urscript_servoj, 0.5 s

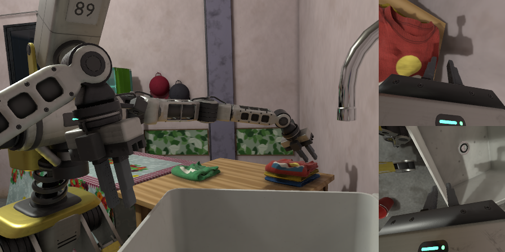R joints 76 44 -52 118 -91 110 -31, 394 -161 233, 12 12 -99, 97 18 14, 22. L joints 78 70 -89 37 83 -44 -120, 475 768 106, 40 46 -79, 91 -14 38, 27. Torso joints 308. Base. Camera 750 -485 400, -56 82 -12, 83 55 -5
servoj([1.3241, 0.7684, -0.9156, 2.0612, -1.5862, 1.9268, -0.5421]) # right
rq_move(204) # right
servoj([1.3555, 1.2267, -1.5465, 0.6421, 1.4400, -0.7761, -2.0893]) # left
rq_move(192) # left
set_torso([0.308])
set_base([0.000, 0.000, 0.0000])

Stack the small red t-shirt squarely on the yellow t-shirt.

servoj([1.4685, 1.2760, -1.5638, 0.7456, 1.3002, -0.9619, -2.0635]) # left
rq_move(139) # left
set_base([0.000, 0.000, -0.0001])
